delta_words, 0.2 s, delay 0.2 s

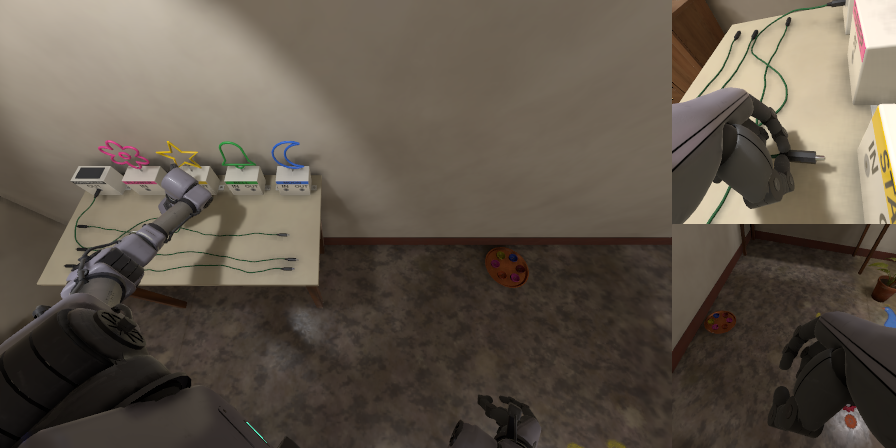R 363 693 -111, -8 89 45, 96 19 -21, 10, tips 16 29 108, 22 64 110, 5 43 74, -11 40 66, -27 38 60. L -560 800 451, -2 94 33, 86 -15 49, 0, tips 14 -39 108, 21 -53 110, 5 -45 63, -12 -43 56, -28 -40 51. Base. Head 36 64. Camera 832, 0 90 44, 100 0 0

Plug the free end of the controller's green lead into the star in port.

R right 0 open 1t500499500i500500500m500500500r500501499l500500499 L down 1 away 5 tipaway 0 open 1t502497499i500504498m500500501r500500501l500501501 E499500
